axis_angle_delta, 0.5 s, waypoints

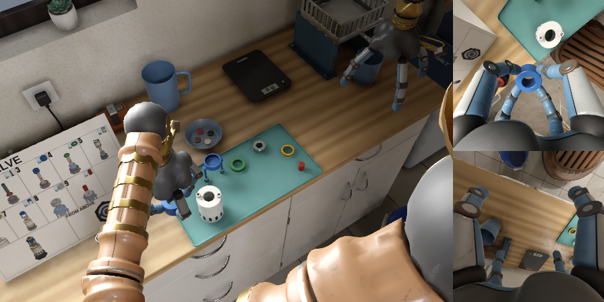R 424 -422 216, 0 0 -100, 64 77 0, 195, tips 0 -110 179, 109 0 179, 0 109 179, -109 0 179. L 579 236 201, 0 0 -100, -21 -98 0, 50, tips 0 36 178, 35 0 178, 0 -34 179, -35 0 178. Camera 131 458 1050, 43 -39 -81, -72 -69 -5

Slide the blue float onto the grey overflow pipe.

right position: 0.0 0.1 0.0; thumb: 0.0 0.0 0.0; middle: 0.0 0.0 0.0
left position: 5.7 17.0 4.5; rotation: 0.60 -0.08 0.80 0.6; gripper: 3.5; thumb: 0.0 -1.4 -0.6; index: -1.9 0.1 -0.9; middle: 0.0 2.0 -1.0; ring: 1.9 0.0 -0.8
